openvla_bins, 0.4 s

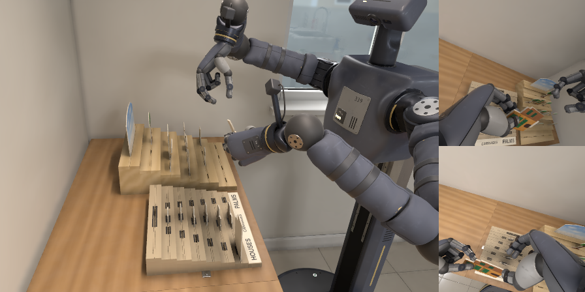R 3 -130 879, 33 94 9, -94 32 13, 28, tips 15 25 124, 23 69 125, 7 68 125, -10 40 66, -21 39 60. L 44 -22 828, -7 -11 99, 93 -38 3, 0, tips 15 -40 124, 24 -53 125, 7 -52 125, -10 -43 56, -22 -42 50. Base. Camera 1549, 6 -89 -45

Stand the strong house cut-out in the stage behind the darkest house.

125 118 146 128 128 128 75 128 128 128 128 128 128 128 128 128 128 128 128 128 128 128 128 128 128 128 128 128 1 128 128 128 128 128 128 128 128 128 128 128 128 128 128 128 128 128 128
